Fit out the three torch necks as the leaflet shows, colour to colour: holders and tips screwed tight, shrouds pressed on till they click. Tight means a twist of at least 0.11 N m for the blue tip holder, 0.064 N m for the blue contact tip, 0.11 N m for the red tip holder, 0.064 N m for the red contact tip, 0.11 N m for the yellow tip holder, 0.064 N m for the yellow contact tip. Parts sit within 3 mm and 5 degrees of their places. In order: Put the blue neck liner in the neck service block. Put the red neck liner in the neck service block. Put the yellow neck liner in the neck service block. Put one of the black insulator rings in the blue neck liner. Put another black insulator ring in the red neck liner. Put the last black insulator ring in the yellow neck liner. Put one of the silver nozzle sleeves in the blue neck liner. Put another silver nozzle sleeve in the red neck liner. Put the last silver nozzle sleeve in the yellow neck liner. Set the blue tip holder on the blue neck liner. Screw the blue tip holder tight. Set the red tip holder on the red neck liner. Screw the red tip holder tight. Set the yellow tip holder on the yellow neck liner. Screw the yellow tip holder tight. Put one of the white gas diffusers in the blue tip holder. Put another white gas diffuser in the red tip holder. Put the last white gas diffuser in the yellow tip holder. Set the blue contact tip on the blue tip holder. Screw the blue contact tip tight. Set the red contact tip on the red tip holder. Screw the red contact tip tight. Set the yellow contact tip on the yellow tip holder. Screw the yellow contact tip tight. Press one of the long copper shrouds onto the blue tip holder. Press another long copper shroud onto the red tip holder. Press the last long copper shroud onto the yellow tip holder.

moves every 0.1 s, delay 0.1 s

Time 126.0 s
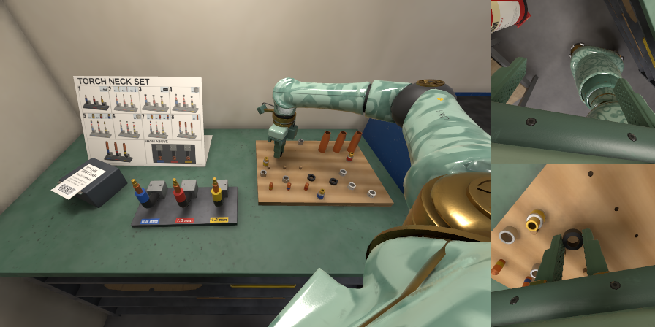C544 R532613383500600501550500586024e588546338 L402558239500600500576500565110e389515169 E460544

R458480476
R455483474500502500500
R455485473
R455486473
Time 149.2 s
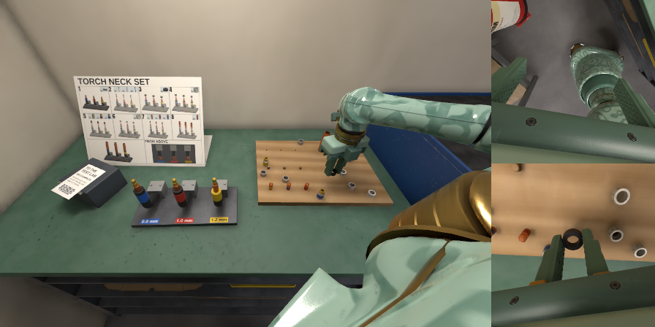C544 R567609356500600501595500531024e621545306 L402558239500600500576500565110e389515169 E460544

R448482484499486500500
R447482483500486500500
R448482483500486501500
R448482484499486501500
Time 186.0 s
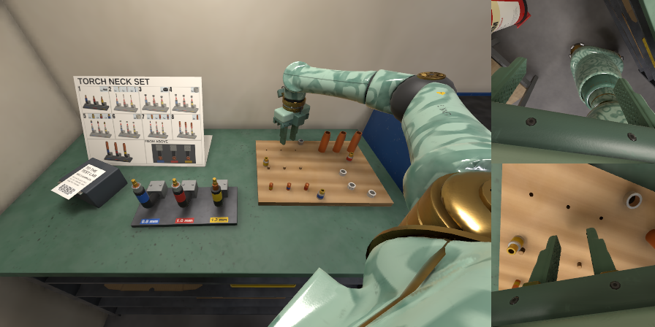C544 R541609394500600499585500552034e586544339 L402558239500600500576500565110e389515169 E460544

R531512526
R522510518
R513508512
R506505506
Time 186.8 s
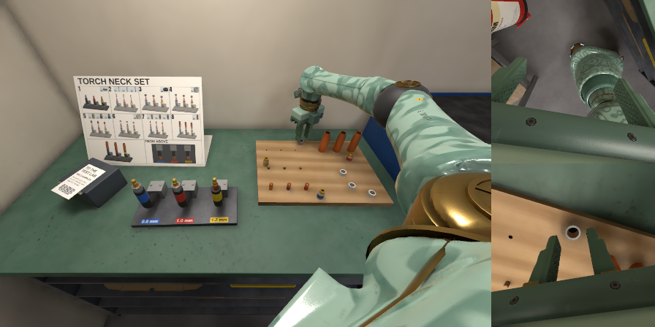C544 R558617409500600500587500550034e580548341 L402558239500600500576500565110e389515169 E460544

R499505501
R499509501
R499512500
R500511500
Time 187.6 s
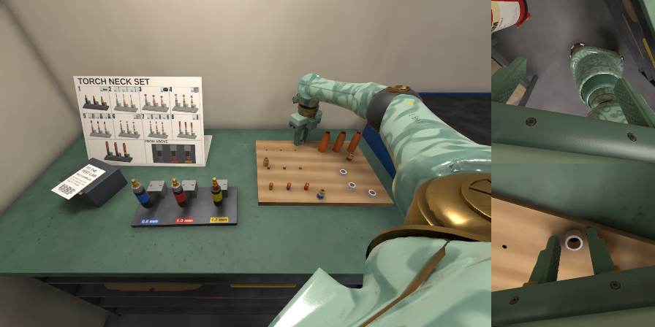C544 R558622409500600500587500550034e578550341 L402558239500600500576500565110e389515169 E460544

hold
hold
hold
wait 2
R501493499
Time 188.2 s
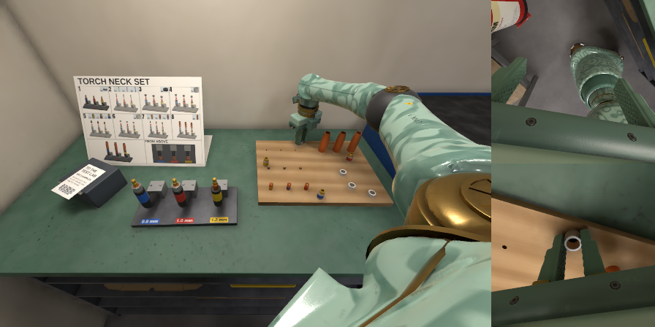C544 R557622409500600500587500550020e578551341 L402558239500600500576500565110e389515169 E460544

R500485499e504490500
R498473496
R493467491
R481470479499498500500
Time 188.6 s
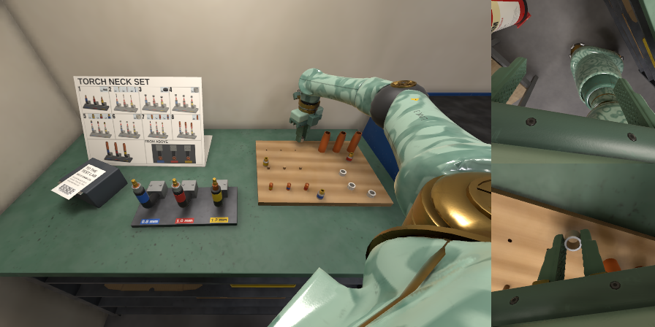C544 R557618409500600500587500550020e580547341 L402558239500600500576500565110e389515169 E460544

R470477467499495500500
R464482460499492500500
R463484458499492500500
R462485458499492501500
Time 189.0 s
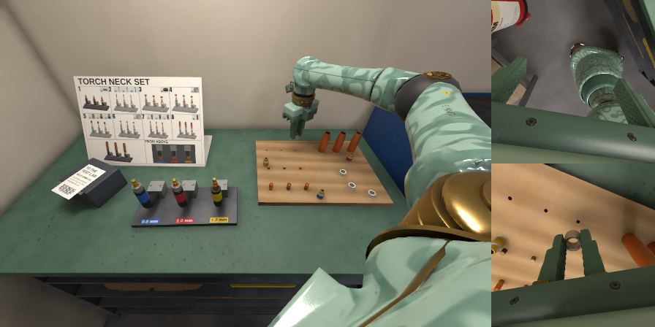C544 R547606397500600501583499555020e588543338 L402558239500600500576500565110e389515169 E460544

R461485459499492501500
R461485459499492500500
R461484458499492500500e493492504
R461484458499492501500
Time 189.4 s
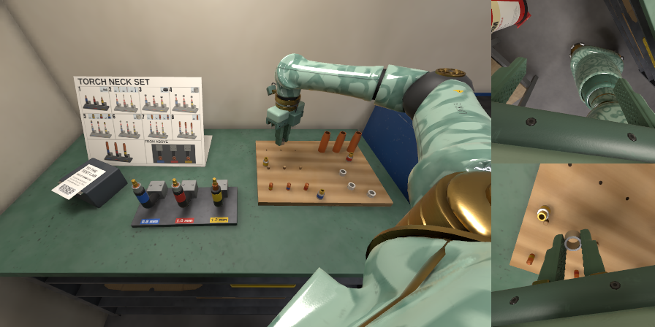C544 R531600380500600501576500564020e590541337 L402558239500600500576500565110e389515169 E460544

R462484458499492501500
R462484459499492500500
R462485458499492500500
R461485458499492501500
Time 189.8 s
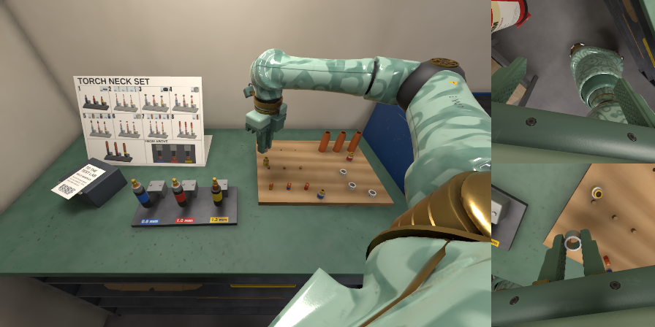C544 R516593363500600501569500573020e585537339 L402558239500600500576500565110e389515169 E460544

R462485459499492501500
R462484459499493501500
R463485459500494500500
R465487462500496500500
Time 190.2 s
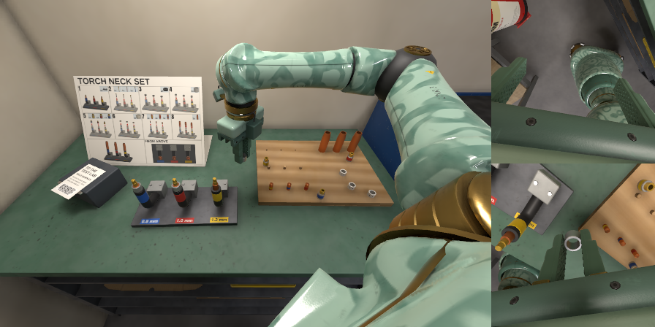C544 R500587345499600500560501580020e573533343 L402558239500600500576500565110e389515169 E460544

R470491467
R478497476
R486502484
R494502493
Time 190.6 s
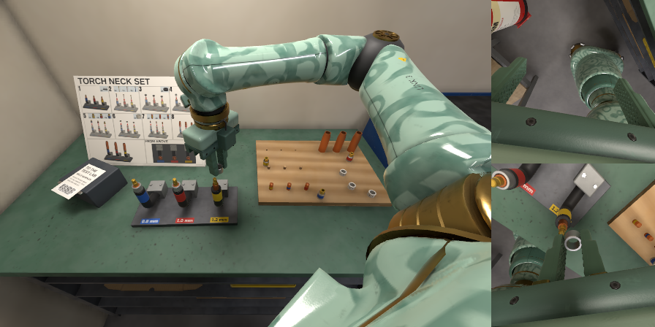C544 R488583332500600500558500582020e559529345 L402558239500600500576500565110e390515169 E460544

R498501497
hold
hold
hold
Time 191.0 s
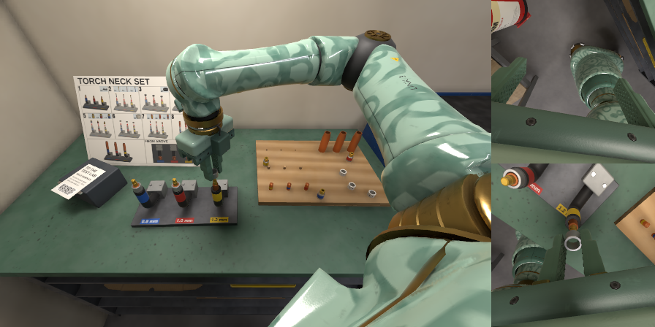C544 R486584330499600500557501582020e557529345 L402558239500600500576500565110e389515169 E460544

R500501501
R500503501
R500507500
R501510499
R501512499
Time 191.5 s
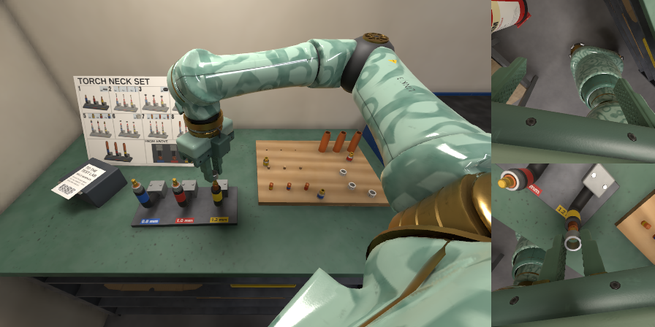C544 R486586330499600500558501582020e557530345 L402558239500600500576500565110e389515169 E460544

R500512500
R500509500
R500505500
R501503499
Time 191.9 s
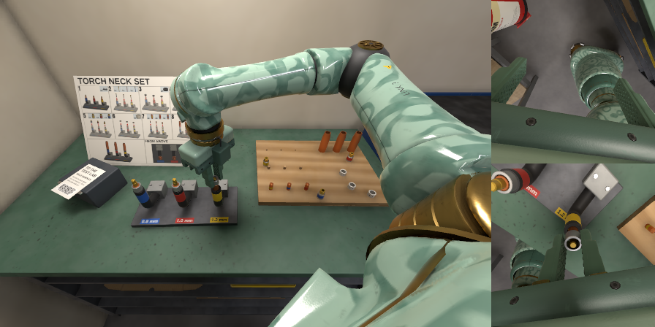C544 R486591330499600500558501582020e557533346 L402558239500600500576500565110e389515169 E460544

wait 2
R500500500
hold
R500501500
hold
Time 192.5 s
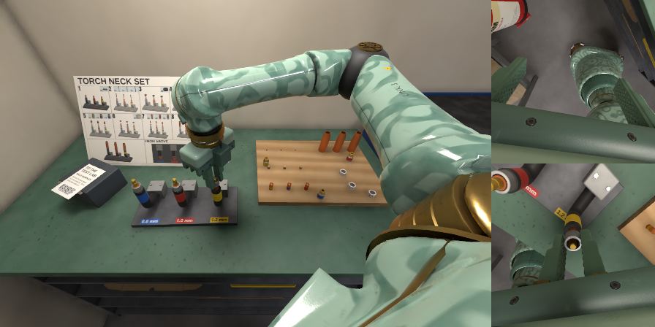C544 R486592330499600500558501582020e557534346 L402558239500600500576500565110e389515169 E460544

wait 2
R500501500
R500502500
R500505500
R500507500
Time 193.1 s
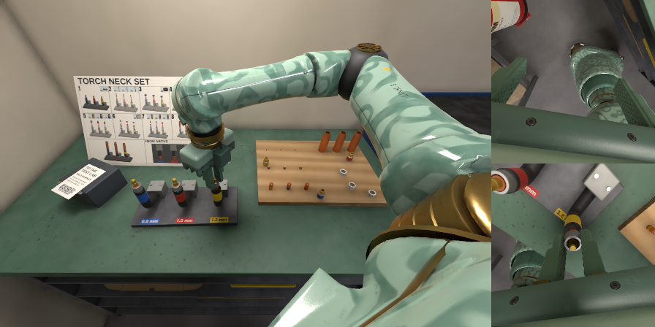C544 R486592330500600499558501582020e557534346 L402558239500600500576500565110e389515169 E460544

R500507500
R501505500
R501503500
R500502500
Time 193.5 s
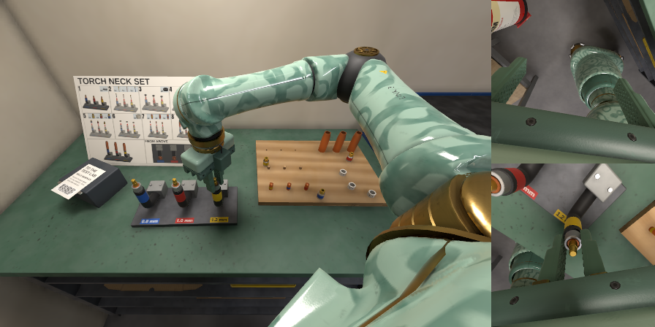C544 R486595330500600499558501582020e557535346 L402558239500600500576500565110e389515169 E460544

hold
hold
hold
R500500500
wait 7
R500500500500500500511
hold
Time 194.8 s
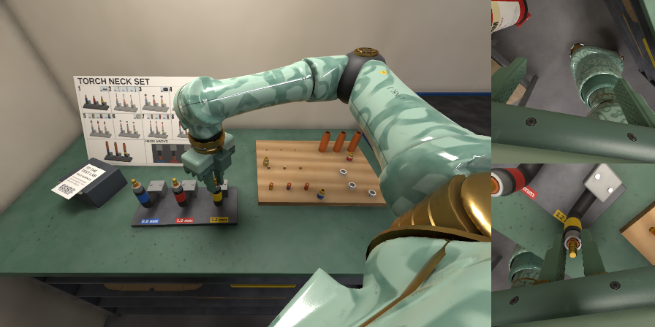C544 R486595330499600499558501582020e557536346 L402558239500600500576500565110e389515169 E460544

hold
hold
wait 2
R501493499
R501486499
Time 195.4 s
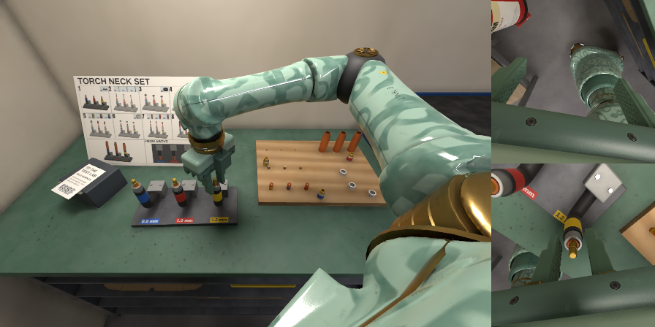C544 R486595330500600499558501582031e557536346 L402558239500600500576500565110e389515169 E460544

R501477500
R505473500500501500500
R520478503500504500500
R537490506500507500500
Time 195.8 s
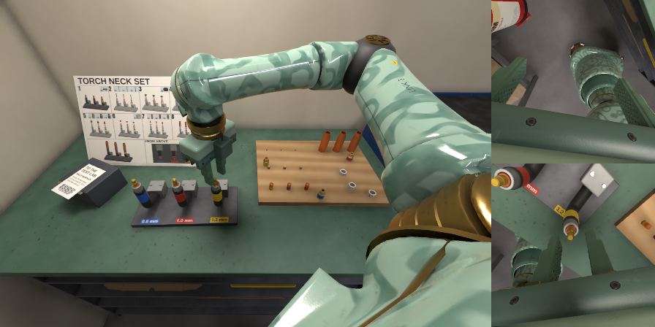C544 R487587330499600500558501581031e558531345 L402558239500600500576500565110e390515169 E460544

R549504509500510500500
R553515509500510500500
R553520508500510499500
R552521508500510499500
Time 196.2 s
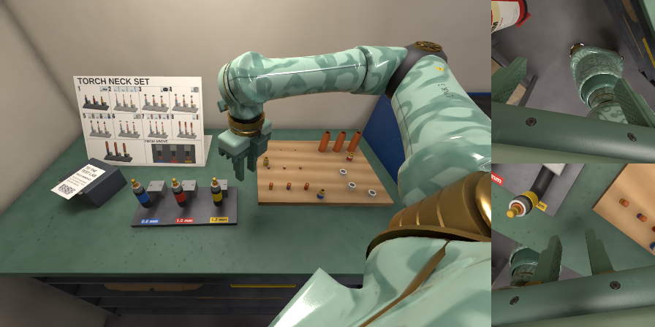C544 R507588334498600500569501573031e577532342 L402558239500600500576500565110e389515169 E460544

R552521509500510499500
R553521509500510499500
R552521508500510499500
R552521508500510499500
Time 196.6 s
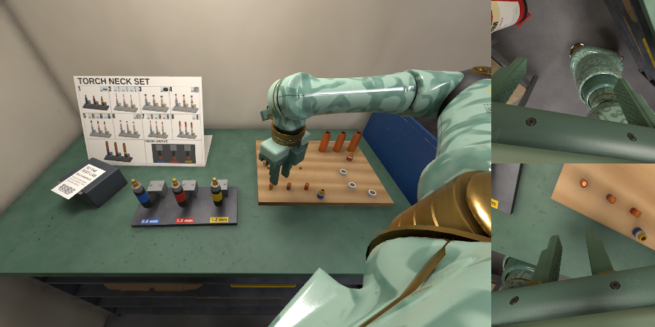C544 R526596338499600500577501563031e599539331 L402558239500600500576500565110e389515169 E460544

R552520509500510499500
R551520508500510499500
R546519507
R539517506e520505472
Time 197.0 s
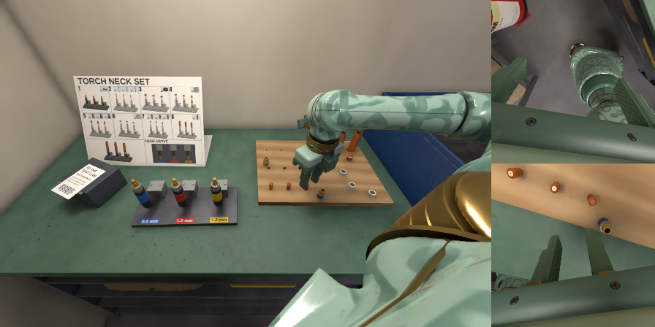C544 R550606342500600500586501550031e615542316 L402558239500600500576500565110e389515169 E460544

R527514505
R516510503
R508506501
R503502500500501500500
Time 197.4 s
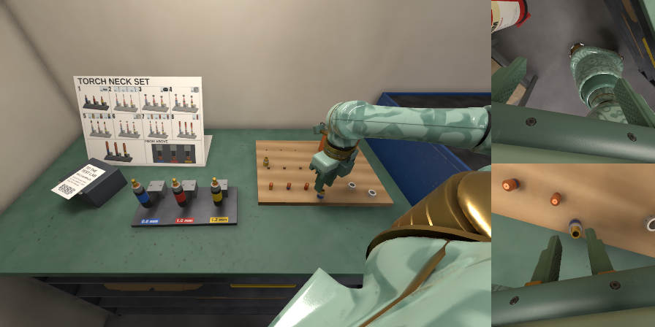C544 R560612344500600500586500550031e621543307 L402558239500600500576500565110e389515169 E460544

hold
hold
R500502500
R500505500
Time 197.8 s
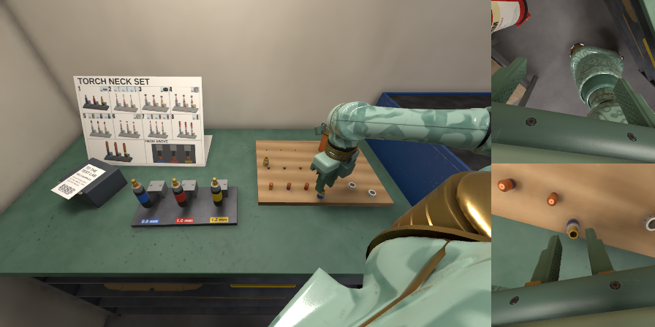C544 R560612344500600500587500550031e621543306 L402558239500600500576500565110e389515169 E460544

R500510500
R500514499
R500516499
R501516499
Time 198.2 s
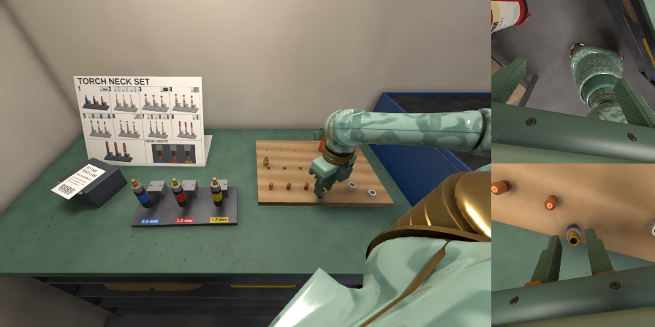C544 R560616344500600500587500550031e620543308 L402558239500600500576500565110e389515169 E460544

R500512500
R500508500
hold
hold
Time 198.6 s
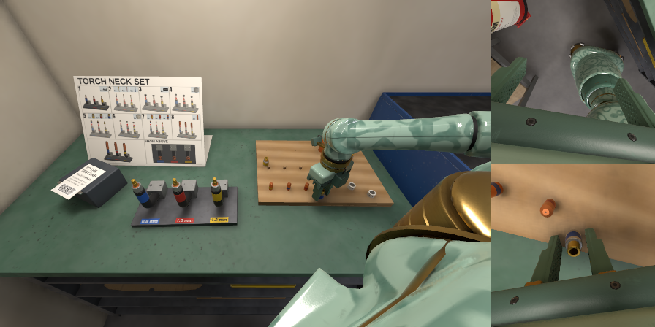C544 R560622344500600500587500550031e619543309 L402558239500600500576500565110e389515169 E460544

hold
R500500499500500500469
hold
hold
hold
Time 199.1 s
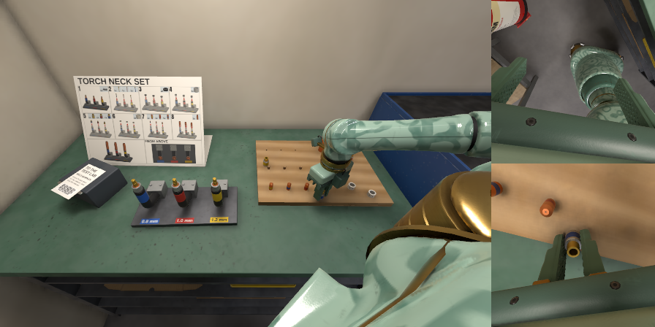C544 R560622344500600500587500550019e619543309 L402558239500600500576500565110e389515169 E460544

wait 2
R500493500
R500485500
R497474499
R491467498500499500500e501502499
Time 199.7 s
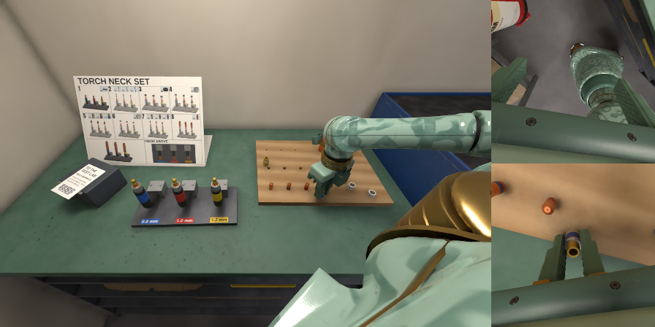C544 R560619344500600500587500550019e620543308 L402558239500600500576500565110e389515169 E460544

R477468497500494500500
R463474497500489500500
R455479496500484499500
R454481495500482500500
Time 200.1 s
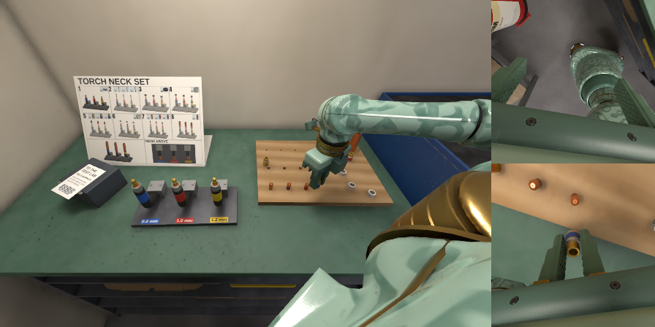C544 R551606343500600500583500556019e617542313 L402558239500600500576500565110e389515169 E460544

R454482494500481501500
R455482494499481501500
R455482495499480501500
R454482495500480500500
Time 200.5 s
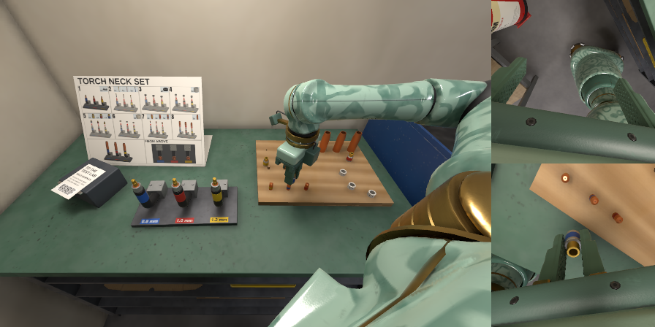C544 R532599340500600500565500576019e604540328 L402558239500600500576500565110e389515169 E460544

R454482495500481501500e459488526
R455482494500481501500
R455481494500481501500
R455482494500481500500
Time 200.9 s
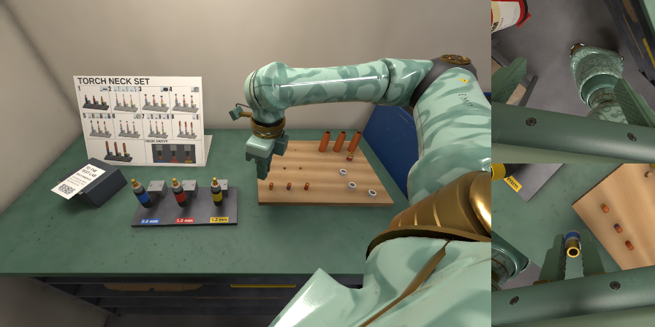C544 R515592338500600500544501590019e586535339 L402558239500600500576500565110e389515169 E460544

R454482495500480501500
R454484495500480501500
R454488494500481501500
R452493494500481501500
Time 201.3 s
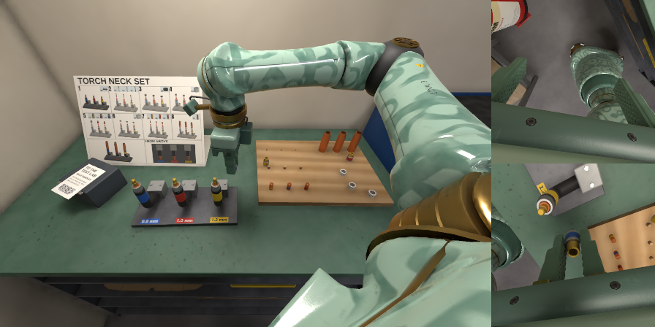C544 R494584335500600499513501599019e566531344 L402558239500600500576500565110e390515169 E460544

R451496495501481501500
R452498495501481501500
R452499494500481501500
R452498494500481501500
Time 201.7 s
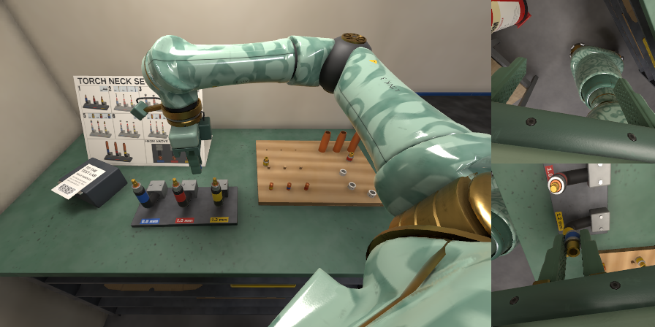C544 R474582333500600499485501599019e545530345 L402558239500600500576500565110e390515169 E460544

R451499495501484501500
R449499495501488501500
R452499495
R457500495
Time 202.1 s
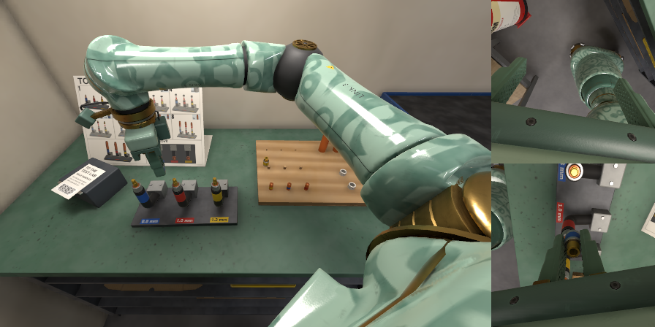C544 R453581330500600499463501593019e525532340 L402558239500600500576500565110e390515169 E460544

R470503497
R481505498
R492504500
hold
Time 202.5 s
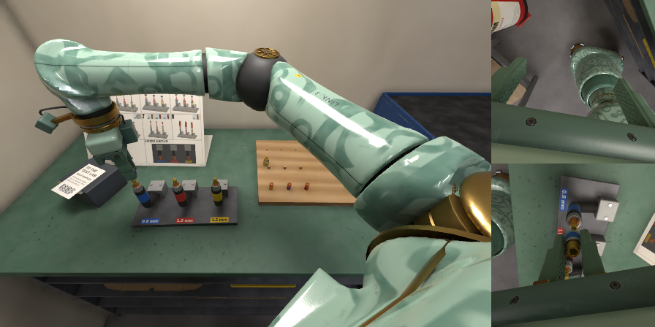C544 R439583328499600499461501592019e512533334 L402558239500600500576500565110e390515169 E460544

hold
hold
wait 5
R501501500
R501504500
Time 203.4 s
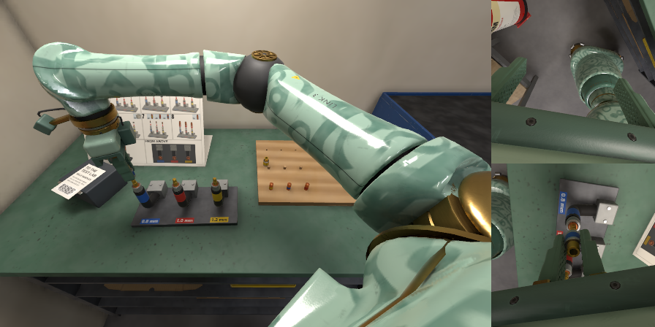C544 R438583328499600499462500592019e511534334 L402558239500600500576500565110e389515169 E460544

R501508500
R501509500
R500508500
R500505499
